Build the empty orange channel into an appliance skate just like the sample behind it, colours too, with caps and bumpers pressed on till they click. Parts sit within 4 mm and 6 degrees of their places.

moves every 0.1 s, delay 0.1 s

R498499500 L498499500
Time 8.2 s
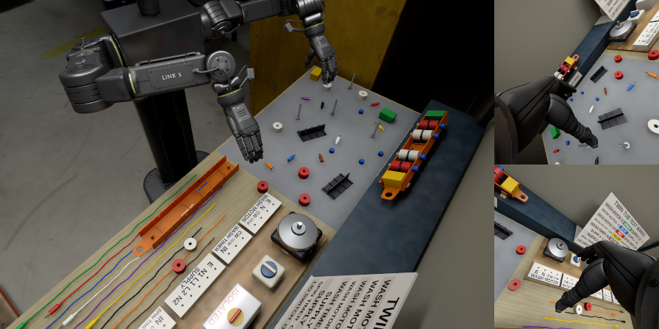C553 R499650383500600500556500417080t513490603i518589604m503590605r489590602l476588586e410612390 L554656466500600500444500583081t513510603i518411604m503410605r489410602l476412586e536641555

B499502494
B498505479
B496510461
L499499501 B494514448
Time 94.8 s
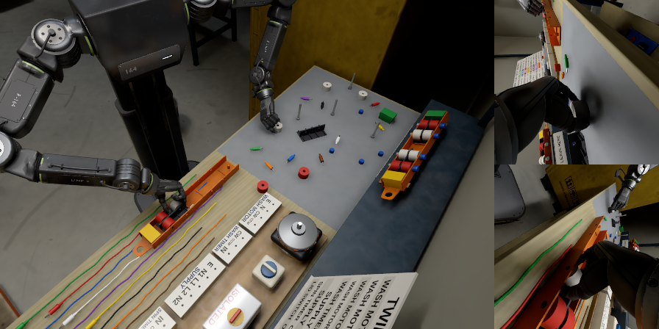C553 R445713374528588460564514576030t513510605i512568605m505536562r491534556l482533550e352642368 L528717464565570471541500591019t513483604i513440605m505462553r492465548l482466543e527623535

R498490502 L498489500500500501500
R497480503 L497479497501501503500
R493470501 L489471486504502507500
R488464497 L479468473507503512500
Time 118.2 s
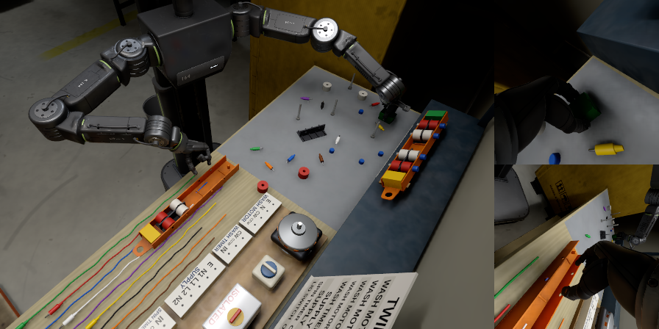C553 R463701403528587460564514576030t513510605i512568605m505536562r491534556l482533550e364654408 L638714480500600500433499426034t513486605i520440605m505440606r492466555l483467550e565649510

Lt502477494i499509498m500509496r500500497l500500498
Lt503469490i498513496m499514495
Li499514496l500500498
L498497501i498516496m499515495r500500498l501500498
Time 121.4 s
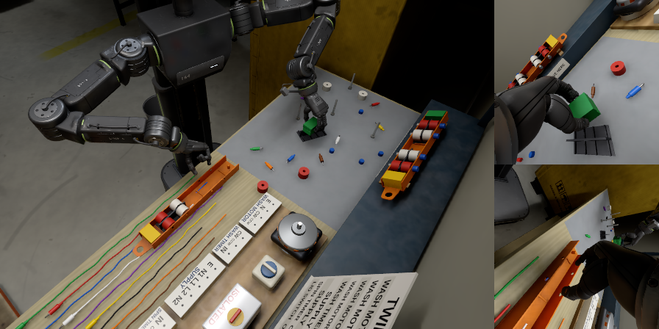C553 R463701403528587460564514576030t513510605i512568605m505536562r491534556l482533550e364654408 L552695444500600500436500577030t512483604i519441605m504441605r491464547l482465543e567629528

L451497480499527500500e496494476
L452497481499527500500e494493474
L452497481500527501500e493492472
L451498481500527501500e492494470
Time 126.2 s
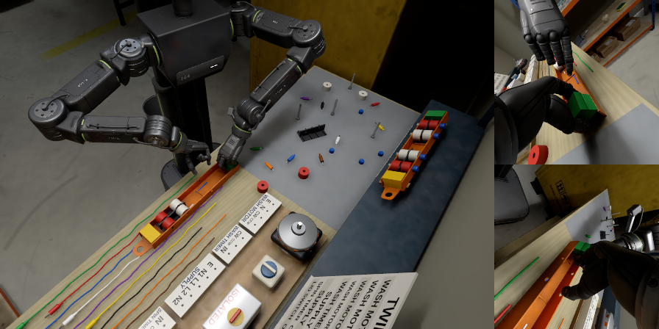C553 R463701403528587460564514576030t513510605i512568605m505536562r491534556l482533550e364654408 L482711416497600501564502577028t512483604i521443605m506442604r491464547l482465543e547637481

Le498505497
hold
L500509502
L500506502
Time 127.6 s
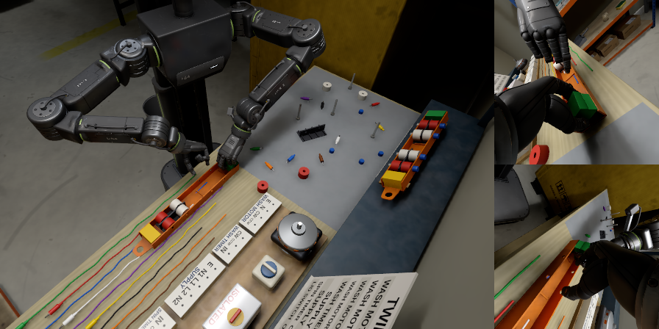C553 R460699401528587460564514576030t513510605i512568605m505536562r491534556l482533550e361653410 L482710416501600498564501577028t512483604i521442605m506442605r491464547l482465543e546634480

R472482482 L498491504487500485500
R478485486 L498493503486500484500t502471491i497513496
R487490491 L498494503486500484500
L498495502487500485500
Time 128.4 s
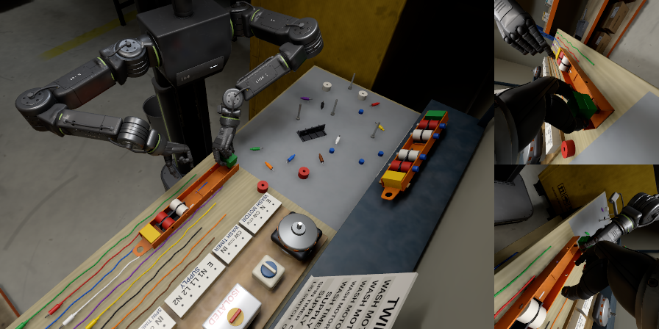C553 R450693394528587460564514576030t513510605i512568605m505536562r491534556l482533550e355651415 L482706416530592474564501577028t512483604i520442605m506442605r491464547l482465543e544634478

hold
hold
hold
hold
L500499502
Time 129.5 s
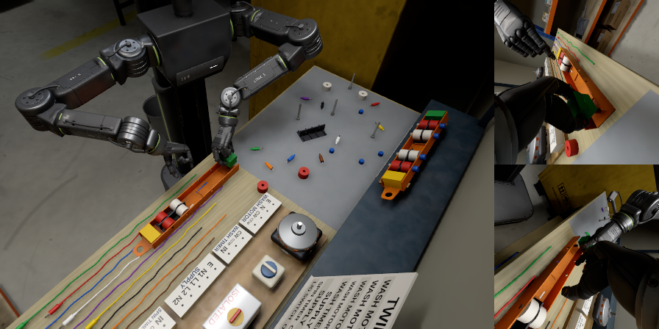C553 R450693394528587460564514576030t513510605i512568605m505536562r491534556l482533550e355651415 L482706416531591473564501577028t512483604i520442605m505442605r491464547l482465543e544634478

L501503501
L500504501
L500505501
L500506501
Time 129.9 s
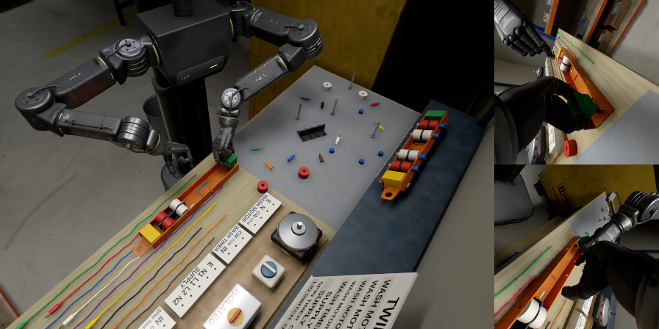C553 R450693394528587460564514576030t513510605i512568605m505536562r491534556l482533550e355650415 L482708416531591472564502577028t512483604i520442605m505442605r491464547l482465543e544635478

L500506501
L500506501
L500506502
Lt502471490i499513496
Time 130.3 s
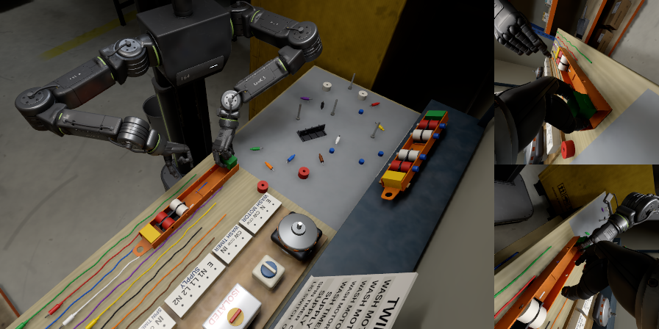C553 R450693394528587460564514576030t513510605i512568605m505536562r491534556l482533550e355650415 L482710416531591472564502577028t512483604i520442605m505442605r491464547l482465543e544636477

hold
hold
hold
L500502501500501500500
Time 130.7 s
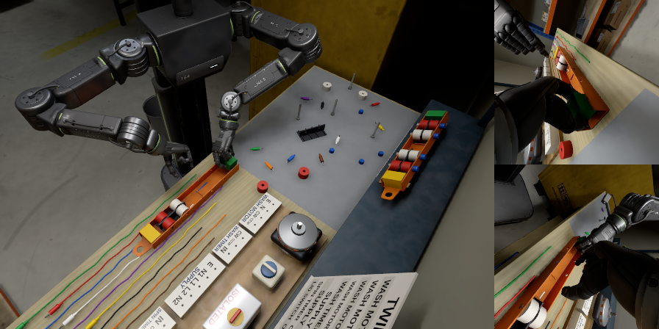C553 R450693394528587460564514576030t513510605i512568605m505536562r491534556l482533550e355650415 L482711416531591472564502577028t511483604i521442605m505442605r491464547l482465543e544637477

L500505501
L500508501500501501500
L500509501
L501508502
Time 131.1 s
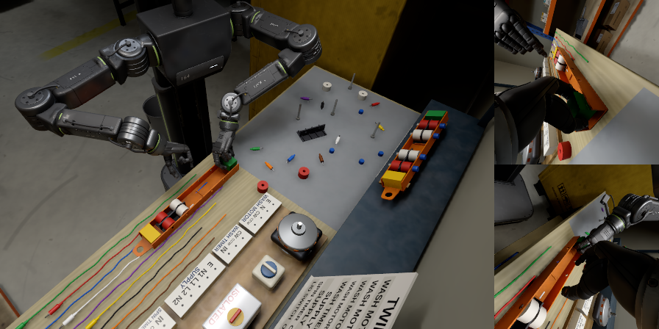C553 R450693394528587460564514576030t513510605i512568605m505536562r491534556l482533550e355650415 L482712416530591472565502576028t511483604i521442605m505442605r491464547l482465543e544639477

L500508502
L500507502
L499506502
L499505502
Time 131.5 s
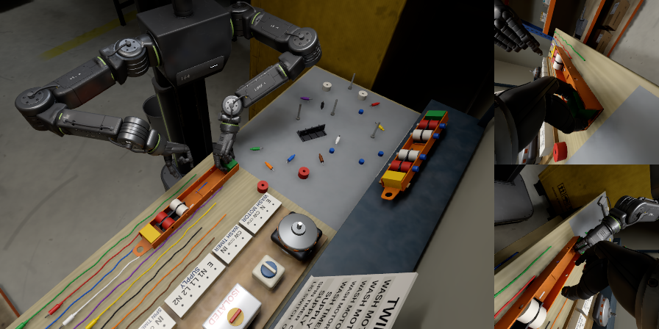C553 R450693394528587460564514576030t513510605i512568605m505536562r491534556l482533550e355650415 L482715416530591472564503576028t510483604i521442605m505442605r491464547l482465543e544641477

L500505502
L500505502
L500506502
Lt505472491m500515494
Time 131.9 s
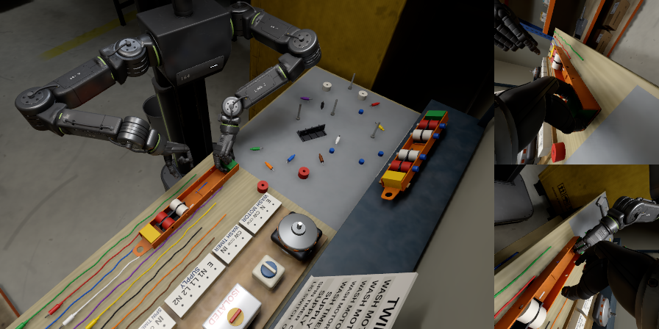C553 R450693394528587460564514576030t513510605i512568605m505536562r491534556l482533550e355650415 L482716416529591472564503576028t510483604i520442605m505442604r491464547l482465543e544642477

L500505502
L500502502501501500500
L500498502
L500496502
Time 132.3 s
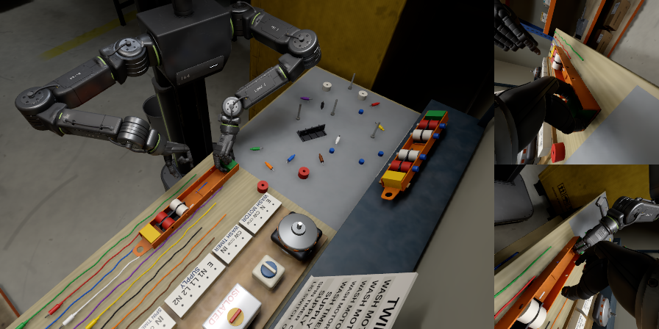C553 R450693394528587460564514576030t513510605i512568605m505536562r491534556l482533550e355650415 L482716416529591471565503576028t510483604i520442605m506442604r491464547l482465543e544642477

L500494502
L499493502
L499494502
hold
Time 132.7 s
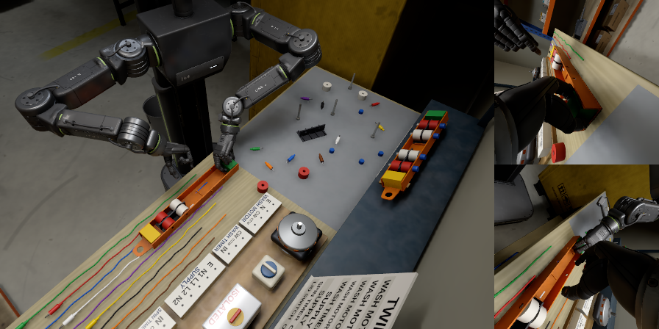C553 R450693394528587460564514576030t513510605i512568605m505536562r491534556l482533550e355650415 L482715416529592472565502576028t512483604i521442605m506442605r491464547l482465543e544641477

hold
hold
L500500502t502478494i498509497m498512495
L500502502t501492499i499503500m499504499
Lt500501500i500499500m500499500
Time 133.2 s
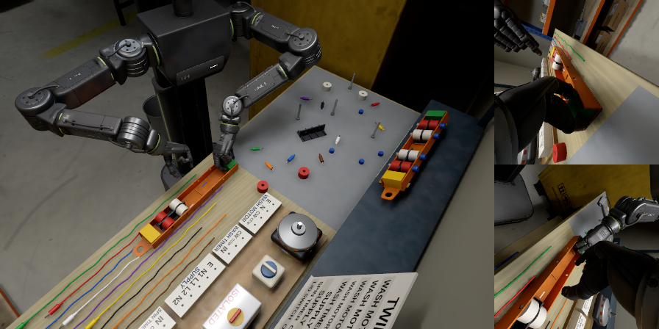C553 R450693394528587460564514576030t513510605i512568605m505536562r491534556l482533550e355650415 L482715416529592472565502576029t512483604i520442605m505442605r491464547l482465543e544641477

Lt500501500m501499500
Lt500501500i500498500m501498500
Lt500502500i500498500m500498500
Lt500505500i500495500m500495500r500501501l500500501
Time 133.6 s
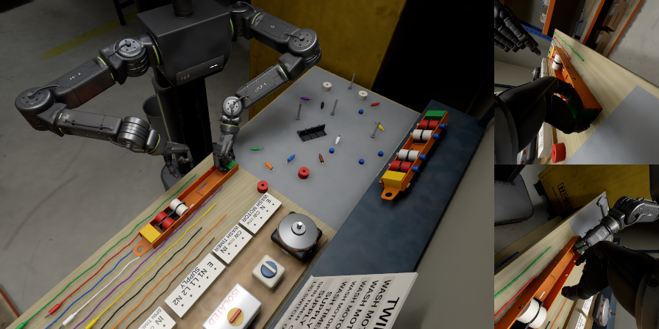C553 R450693394528587460564514576030t513510605i512568605m505536562r491534556l482533550e355650415 L482715416529591472565503576034t512486605i521439605m506439605r491464547l482465543e544641477

Lt501506500i500492500m499492500r500500503l501502502
Lt501504500r500502505l500502504
L500500501t501501500i499492500r500501503l500501503
Li499492500r500502503l500500502
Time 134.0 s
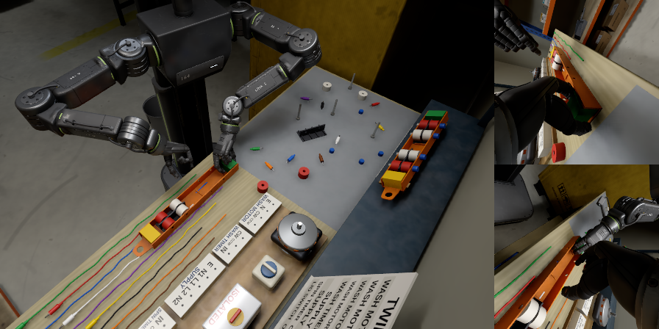C553 R450693394528587460564514576030t513510605i512568605m505536562r491534556l482533550e355650415 L482715416529592472565503576045t512491605i520436605m505431605r492466551l482467546e544641477

Li500491500r500501503l501500501
R500499498 L500499500t500496500i500499501m500503500r500500504l501500504
R500499485 L500490500t500491500i501503501m500508500r500500503e498489500
R499499469 L501480501500499500500t500488500m500512500l500500502
R499499451 L507471504500496502500t500495500i500506500m500505500
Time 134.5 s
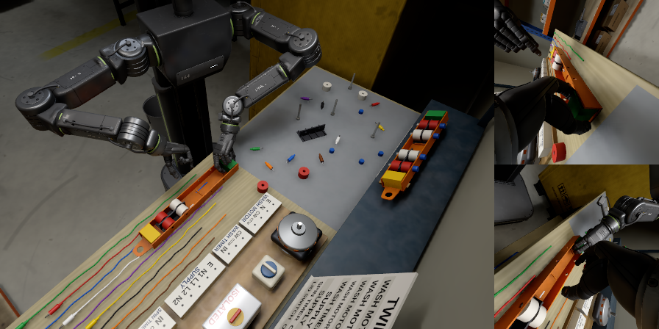C553 R450693392528587460564514576030t513510605i512568605m505536562r491534556l482533550e356651414 L482714416529592472565503576036t513485605i520437606m505436605r492466555l482467550e544639477

R498499442 L516467509501492505500t500501500i500506500m500502500
R498499445 L531467517502487509500t500489497i499507498m499506497r500500499l500500499
R499499456 L546471525503483513500t501479494i498514496m499511496r500500497l500500498e535485547
R500498473 L556477531503481515500t502478494i499510497m500510497e539489558
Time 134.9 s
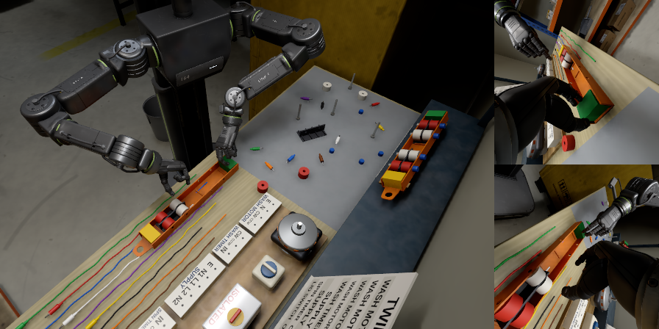C553 R450693374528588461564513576030t513510605i512568605m505536562r491534556l482533550e362653410 L488704418526593476558505581023t513479604i520444605m505442604r492466555l482467549e551633486

L561481533503480515500t501485495i499507498m500507498r500500497l501500498
L563486534503479515500t499509503i501495502m500496502r500500502l500500502
L563488535504479516500t498516505m500493503r500500502l500500501
L564491535504478516500
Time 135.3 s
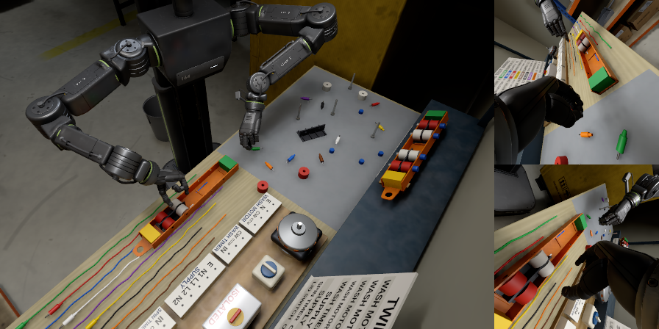C553 R450693369528587460564514576030t513510605i512568605m505536562r491534556l482533550e363653409 L506699428515597483538511592007t513467601i519448604m505447603r492467554l482467549e563632508

L565492536504478516500r500500501l500500501e518504576
L565494536504478516500e511504573
R500500501 L565495536504479515500
L565497536504479515500
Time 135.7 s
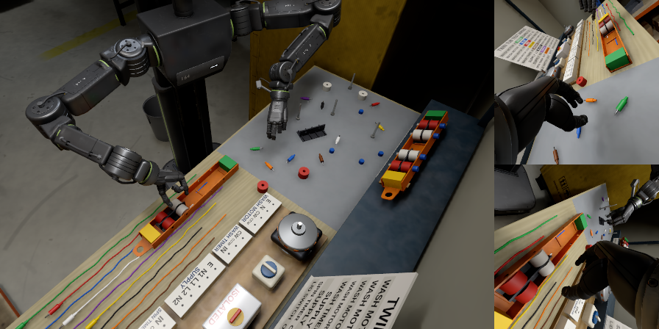C553 R450693369528587460564514576030t513510605i512568605m505536562r491534556l482533550e364653409 L526696439501599488514511598022t512478604i520444605m505443605r492467555l482467550e568634531

L565499535503479516500e498520565
L565502536503478516500
R500499501 L564504536504478516500
L563509536504479515500
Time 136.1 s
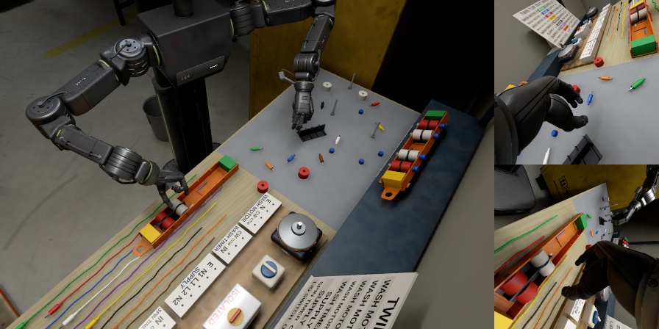C553 R450693369528587460564514576030t513510605i512568605m505536562r491534556l482533550e364653409 L546696450486598490489508599022t512478604i520444605m505443605r492467555l482467550e566640551

L558514534504480514500
L542520526503484511500
L525523516502489508500
L511518508
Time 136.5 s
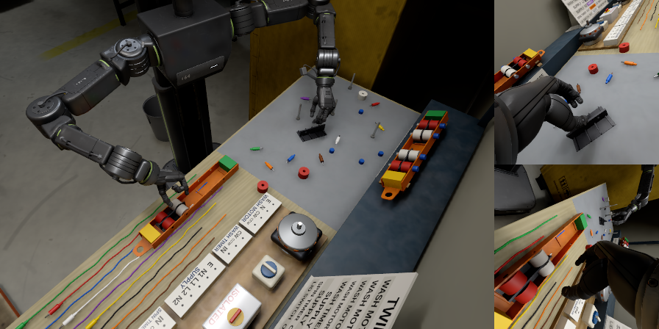C553 R450693369528587460564514576030t513510605i512568605m505536562r491534556l482533550e364653409 L562701460473596490469502595022t512478604i520444605m505443605r492467555l482467550e564645560

hold
L501504502500498500500
hold
hold
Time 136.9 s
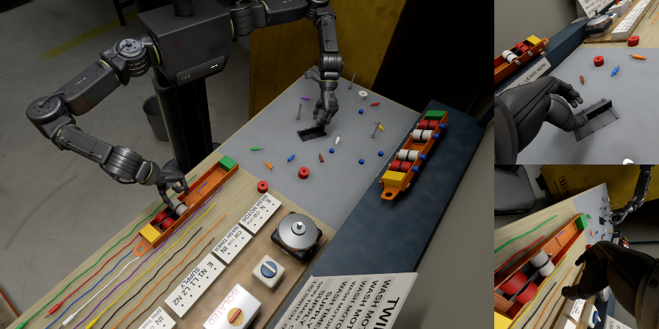C553 R450693369528587460564514576030t513510605i512568605m505536562r491534556l482533550e364653409 L564704461471595489465500594022t512478604i520444605m505443605r492467555l482467550e564645560

L499499501500500500500
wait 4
L499500500
R499499500
hold
hold
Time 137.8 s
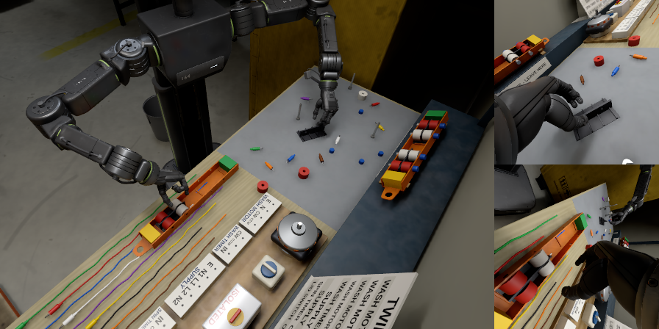C553 R450693369528587460564514576030t513510605i512568605m505536562r491534556l482533550e364653409 L564704461471595489465500594022t512478604i520444605m505443605r492467555l482467550e564645560

hold
R499500501 L498506499
L496513497
L494519497
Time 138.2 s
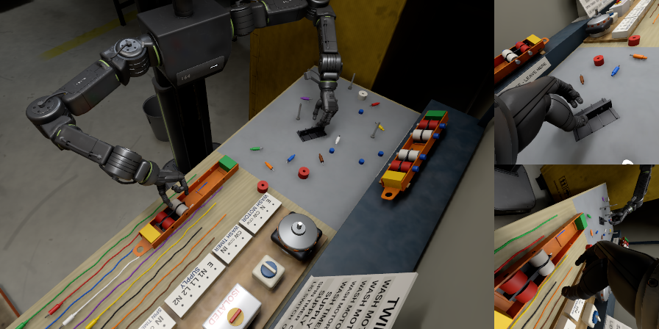C553 R450693369528587460564514576030t513510605i512568605m505536562r491534556l482533550e364653409 L563706460471595489465500594022t512478604i520444605m505443605r492467555l482467550e564645559

L493521497t500498500i500502500m500502500
L493519498t500496500i500504500m500504500
L494516499t500496500m500504500
L496510500t500496500i500504500m500504500
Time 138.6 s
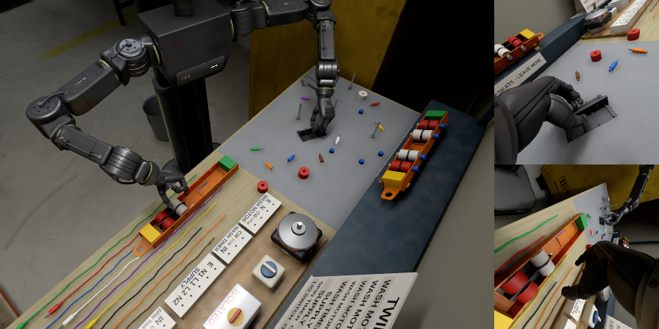C553 R450693369528587460564514576030t513510605i512568605m505536562r491534556l482533550e364653409 L561712459471595489465500594016t512475604i520447605m505446605r492467555l482467550e565646557

Lt500497500i500504500m500504500
L499502501t500497500i500504500m500504500
Lt500497500i500504500m500504500
Lt500497500i500504500m500504500
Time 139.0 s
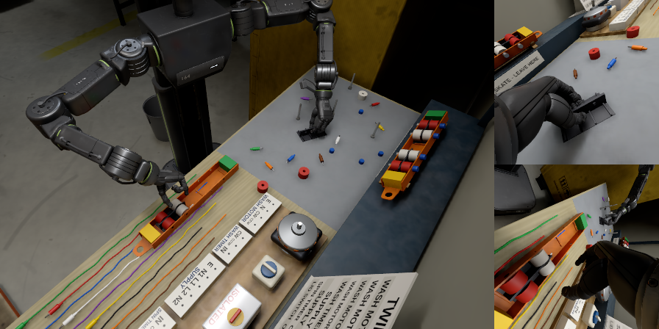C553 R450693369528587460564514576030t513510605i512568605m505536562r491534556l482533550e364653409 L561714459471595489465500594008t513471604i520452605m505451605r492467555l482467550e565647556

Lt500497500i500504500m500504500
Lt500496500i500505500m500505500
Lt500496500m500505500
Lt500498499i499501499m500500499
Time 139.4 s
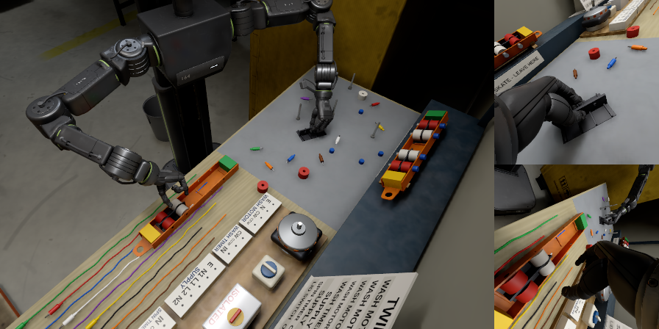C553 R450693369528587460564514576030t513510605i512568605m505536562r491534556l482533550e364653409 L561714459471595489465500594002t513469605i520456606m505455606r492467555l482467550e565647556

Lt501493497i499502498m500501498r500500499l501500499
L499498500t501489496i498504498m500503497r500500497l501500498
L497488499500499500500t501489496i499505498m500505497
L492478496501498501500l501500498
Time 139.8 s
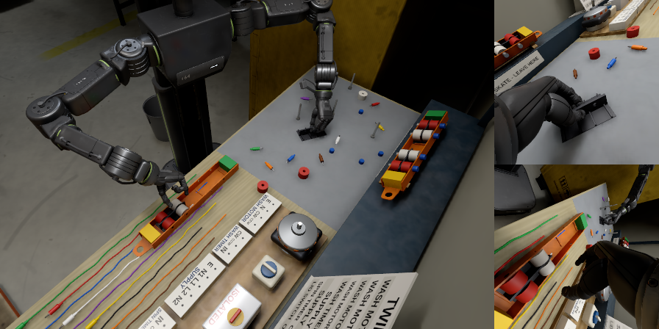C553 R450693369528587460564514576030t513510605i512568605m505536562r491534556l482533550e364653409 L561713459471595489465500594000t513468604i520455605m506455604r492467553l482467548e565646556

L479470487503496502500i499506498m499505498r500500498l501500498
L464468476504494503500r500500498
L451471467505492504500r500500498l500500498
L443474461506491504500
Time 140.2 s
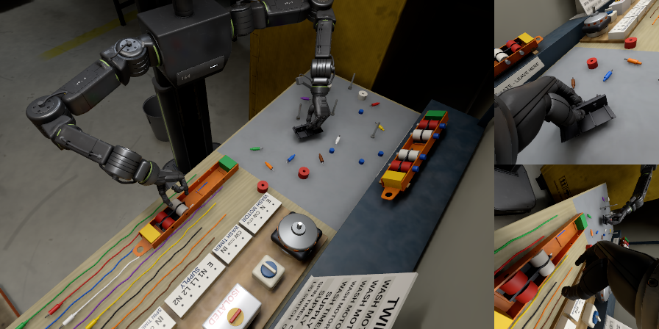C553 R450693369528587460564514576030t513510605i512568605m505536562r491534556l482533550e364653409 L552704453469595491460495591000t513468604i520456605m505455605r492467551l483467546e567643551

L439479459506490504500r500500498l500500498
L437481459506490505500e501480428
L437484459505490505500e496480426
L436485459505490505500r500499499l500499499e490480424
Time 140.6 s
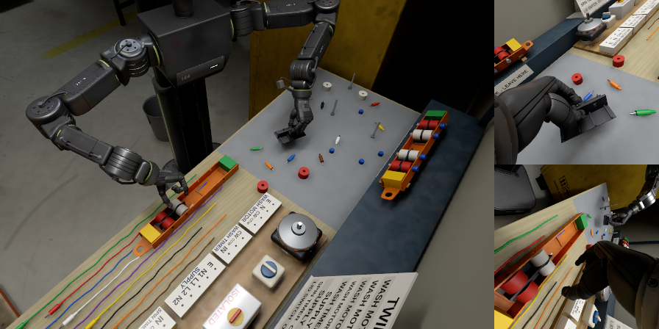C553 R450693369528587460564514576030t513510605i512568605m505536562r491534556l482533550e364653409 L533698440465594494451487586000t513468604i520456605m505455605r492467549l482467544e568637530

L436487458505491505500e483483422
L436489458505491505500
L436490458505491505500r499499499l500499499
L435492458506490505500
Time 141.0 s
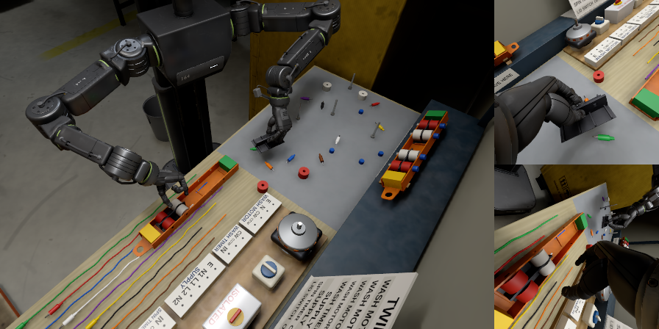C553 R450693369528587460564514576030t513510605i512568605m505536562r491534556l482533550e364653409 L513694426461592497443479580000t513468604i520456605m505455605r492466548l482466544e562632506

L435493458506490504500e458492429
L435495459506490504500e453495433
L436497459505490504500r500499499e449499438
L436500459505490505500e446504443
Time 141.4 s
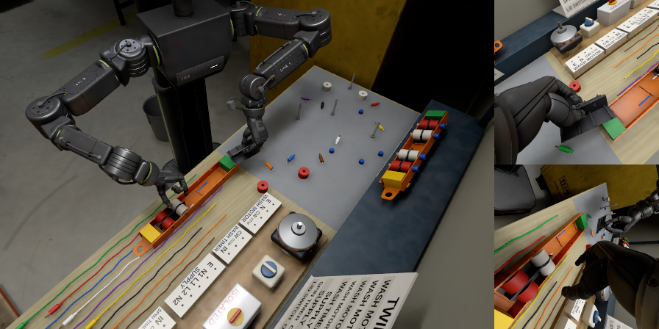C553 R449693369528587460564514576030t513510605i512568605m505536562r491534556l482533550e363653409 L493693412457590499436471571000t513468604i520456605m505455605r491465547l482465543e548631484

L438506460505491505500e444510448
L443513463505491505500
L458520474503493504500
L476524485
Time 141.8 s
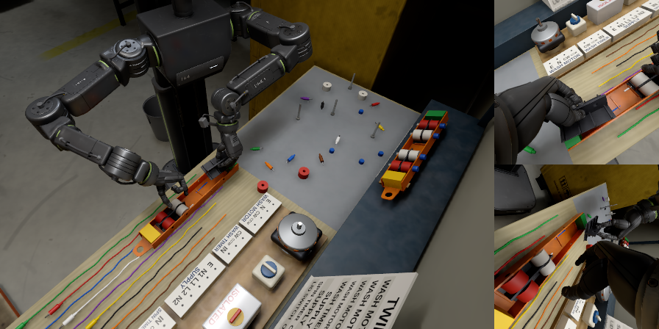C553 R449693369528587460564514576030t513510605i512568605m505536562r491534556l482533550e364653409 L474696400453588500432463563000t513468604i520456605m505455605r491464547l482465543e532634469

L490520495
hold
hold
L501501501
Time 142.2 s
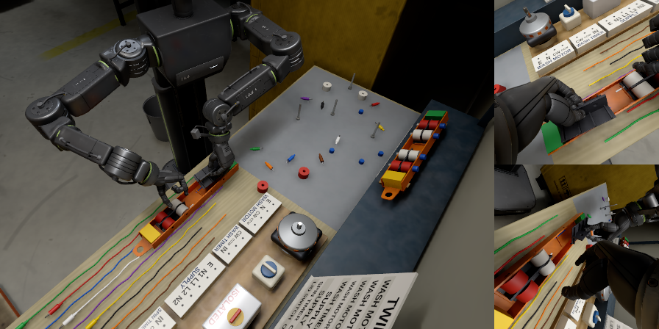C553 R450693369528587460564514576030t513510605i512568605m505536562r491534556l482533550e364653409 L472701399452588499431462562000t512468604i520456605m505455605r491464547l482465543e529638467

hold
hold
hold
hold
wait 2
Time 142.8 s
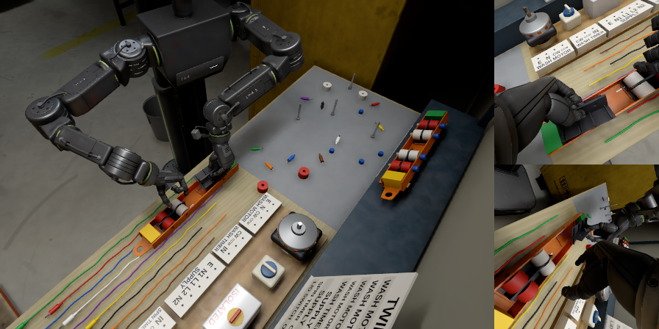C553 R449693369528587460564514576030t513510605i512568605m505536562r491534556l482533550e364653409 L472701398452588499431462562000t513468604i520456605m505455605r491464547l482465543e529638467

hold
L501499502
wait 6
L499501502502495500500
L499503503503492501500
L498507503503492501500
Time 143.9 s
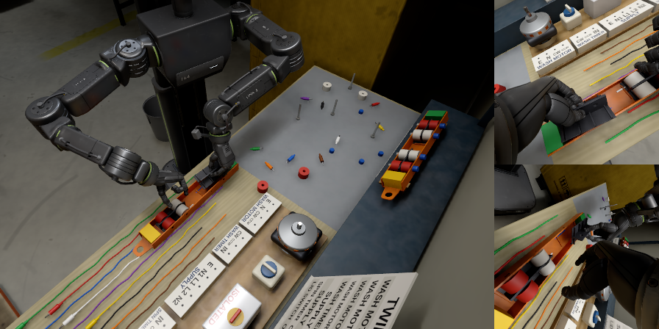C553 R450693369528587460564514576030t513510605i512568605m505536562r491534556l482533550e364653409 L472701399452588499429462560000t513468604i520456605m505455605r491464547l482465543e529638466

L499510503502494500500
L501512502500496499500e498514497
L502512501499498497500e499515498
L501511500497499495500e497515497
